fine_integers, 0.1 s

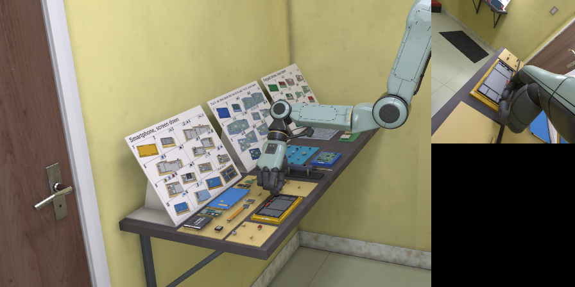R 511 161 23, 0 0 -100, -3 100 0, 0, tips 22 44 128, 25 69 131, 8 52 89, -13 48 79. Base. Camera -142 1501 649, 52 -80 -29, -85 -52 -9
51117,16088,2272,469,-31377,-34,0,2229,4414,12842,2487,6891,13057,805,5212,8918,-1335,4837,7946,0,0,0

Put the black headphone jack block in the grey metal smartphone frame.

51033,16063,1674,462,-31394,-30,43,2227,4415,12797,2474,6926,13071,802,5225,8875,-1334,4835,7905,-21,0,0
